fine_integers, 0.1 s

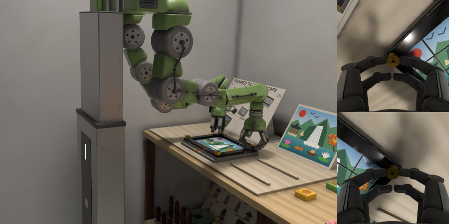R 537 -140 44, 0 0 -100, 65 -76 0, 21, tips 19 -19 129, 18 18 130, -18 9 126, -18 -9 126. L 538 138 45, 0 0 -100, -72 -69 0, 21, tips 19 19 129, 18 -18 130, -18 -10 126, -18 8 126. Base. Camera -560 -1414 581, 45 86 -22, 89 -46 3
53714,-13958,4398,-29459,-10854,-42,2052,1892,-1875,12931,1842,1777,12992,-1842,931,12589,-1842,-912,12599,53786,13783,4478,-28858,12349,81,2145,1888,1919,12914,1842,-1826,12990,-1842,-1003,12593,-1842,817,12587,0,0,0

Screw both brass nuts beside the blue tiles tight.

53644,-13868,4462,-29450,-10882,-58,524,1890,-1188,12718,1842,538,12497,-1842,667,12502,-1842,-648,12511,53692,13718,4524,-28849,12368,62,581,1886,1230,12720,1842,-637,12494,-1842,-638,12598,-1842,537,12507,-8,-8,1
